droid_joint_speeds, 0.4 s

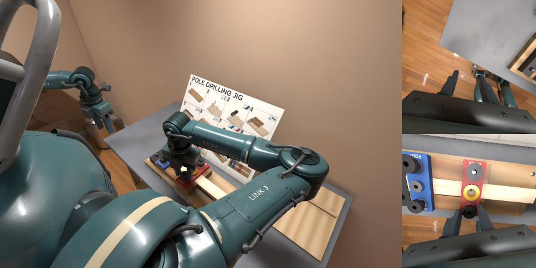R joints 82 30 -92 119 -99 89 -95, 351 -68 91, 1 0 -100, 8 -100 0, 35. L joints 99 73 -99 123 -88 88 -130, 364 305 142, -1 0 -100, 1 -100 0, 47. Torso joints 412. Base. Camera 35 -318 618, 65 37 -66, 48 -88 -2

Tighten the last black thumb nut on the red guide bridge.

[0.13, 0.00, -0.13, 0.02, 0.05, -0.11, -2.04, 0.68, 0.01, 0.00, 0.01, 0.00, 0.01, 0.01, 0.00, 0.58, -0.004, 0.000, 0.000, 0.000]
